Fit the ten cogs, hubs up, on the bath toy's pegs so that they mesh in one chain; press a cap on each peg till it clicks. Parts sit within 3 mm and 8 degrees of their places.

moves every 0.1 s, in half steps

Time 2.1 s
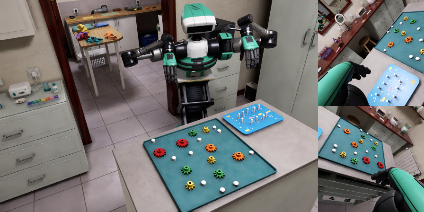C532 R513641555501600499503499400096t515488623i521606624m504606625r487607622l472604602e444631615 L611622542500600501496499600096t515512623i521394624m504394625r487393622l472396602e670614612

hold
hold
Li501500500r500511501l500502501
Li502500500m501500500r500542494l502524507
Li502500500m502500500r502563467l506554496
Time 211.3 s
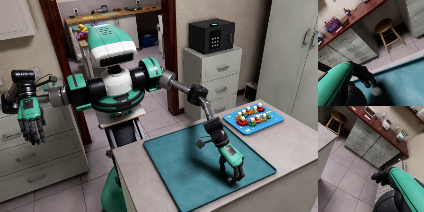C532 R378630427500600500533500405096t515488623i521606624m504606625r487607622l472604602e314631490 L560692412500600500436500577036t515478624i524428625m507428625r490460566l478461559e543652516

L510496490
hold
hold
hold
L500510497t500495500i500505500m500505500
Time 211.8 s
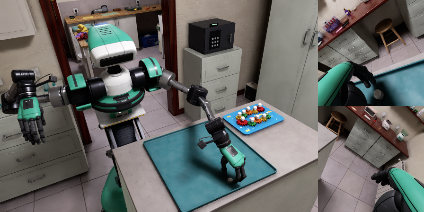C532 R378630427500600500533500405096t515488623i521606624m504606625r487607622l472604602e314631490 L561691410500600500436500577036t515478624i524428625m507428625r490460566l478461559e542652515

L500520497
L500520497t500495500i500505500m500505500
L500512500t500495500i500506500m500506500
L500506500t500496500i500505500m500505500
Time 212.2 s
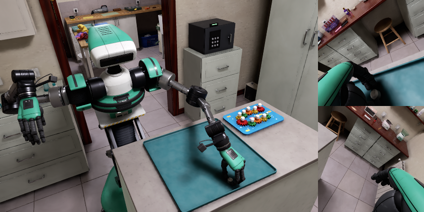C532 R378630427500600500533500405096t515488623i521606624m504606625r487607622l472604602e314631490 L561695410500600500436500577023t515472624i524435626m507434626r490460566l478461559e541653514

Lt500496500i499506500m500506500
Lt500496500i499506500m500506500
Lt500495500i500506500m500506500
Lt500497499i500501499m500501499
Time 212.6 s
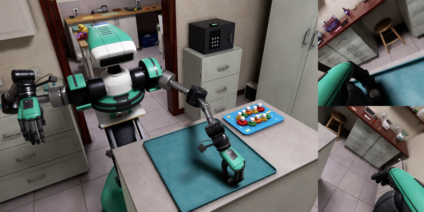C532 R378630427500600500533500405096t515488623i521606624m504606625r487607622l472604602e314631490 L561695410500600500436500577014t515470625i524441626m507440626r490460566l478461559e541653514

Lt501493498i499502499m499502498r500500498l501499499
Lt501491497i499503498m499503498r500500497l501500497
Li499505499m500505499l501500497
Lm500505498r500500497
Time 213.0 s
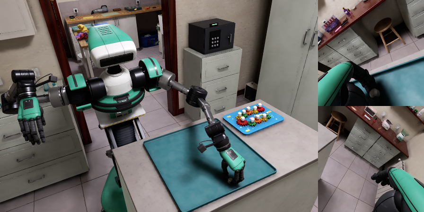C532 R378630427500600500533500405096t515488623i521606624m504606625r487607622l472604602e314631490 L561695410500600500436500577013t515468624i524440626m506440626r490460563l479461557e541653514

L500494500r500500497l500500498
L500486500
L502468504t500492498r500500497l500500498
L507452510
